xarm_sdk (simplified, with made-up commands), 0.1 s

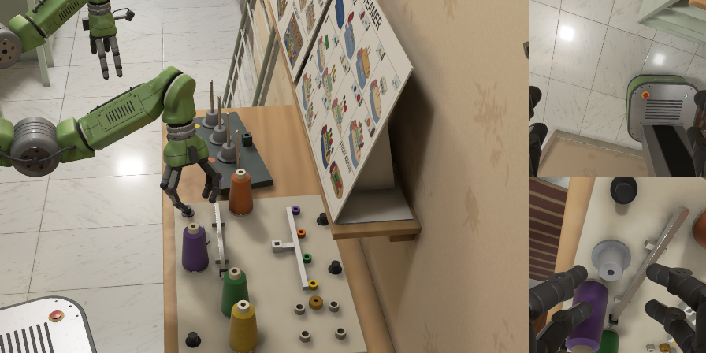R 474 -323 103, 4 -29 -96, 99 12 0, 50, tips 18 -33 147, 18 33 147, -18 33 147, -18 -32 147. L 427 309 127, 0 0 -100, 0 -100 0, 126, tips 18 74 147, 18 -74 147, -18 -74 147, -18 74 147. Base. Camera 123 -1537 1144, 31 73 -61, 92 -38 1
right.set_servo_cartesian([474.1, -322.9, 103.2, 179.7, 17.2, 96.8])
right.set_gripper_position(337)
right.move_thumb(18.4, -33.3, 146.8)
right.move_index(18.4, 32.7, 146.9)
right.move_middle(-18.4, 33.1, 146.8)
right.move_ring(-18.4, -32.5, 146.8)
left.set_servo_cartesian([426.7, 308.8, 127.2, 180.0, 0.1, 0.0])
left.set_gripper_position(850)
left.move_thumb(18.4, 74.0, 146.6)
left.move_index(18.4, -74.1, 146.5)
left.move_middle(-18.4, -74.1, 146.5)
left.move_ring(-18.4, 74.1, 146.5)
base.move(0.0, 0.0, 0.0)

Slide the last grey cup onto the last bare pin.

right.set_servo_cartesian([466.3, -328.0, 86.8, 180.3, 17.7, 94.7])
right.set_gripper_position(336)
right.move_middle(-18.4, 33.1, 146.7)
right.move_ring(-18.4, -32.5, 146.9)
left.set_servo_cartesian([426.7, 309.0, 127.2, 180.0, 0.1, 0.0])
base.move(-0.1, -0.1, 0.0)
